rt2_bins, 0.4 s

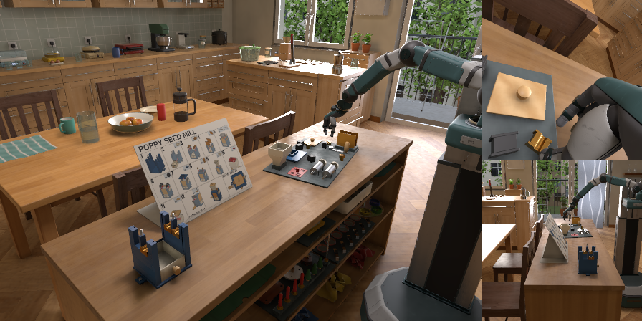R -140 -666 869, 14 9 -99, -44 -89 -14, 21, tips 15 21 125, 15 72 126, 6 43 75. Base. Camera 1423 82 1474, -69 -60 -42, -66 75 1

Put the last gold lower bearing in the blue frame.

0 126 130 97 128 128 127 198 128 128 128 128 128 128 128 128 128 128 128 128
